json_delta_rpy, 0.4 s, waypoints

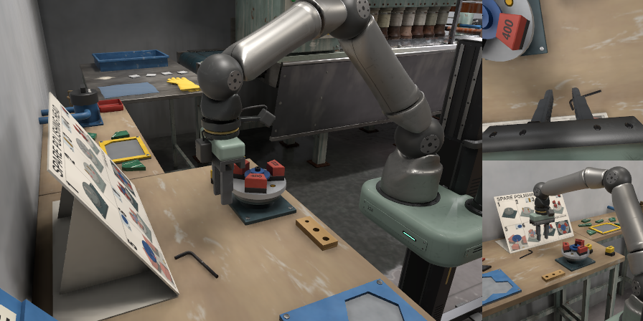R 607 53 110, 0 0 -100, 2 100 0, 31. Base. Camera 842 655 471, -38 -83 -41, -91 41 1

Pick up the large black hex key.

{"arm": {"position": {"x": 59.3, "y": 47.3, "z": -29.5}, "rotation": {"roll": 0.1, "pitch": -0.1, "yaw": 13.2}}, "base": {"forward": 0.2, "left": 0.0, "turn_left": 0.0}}
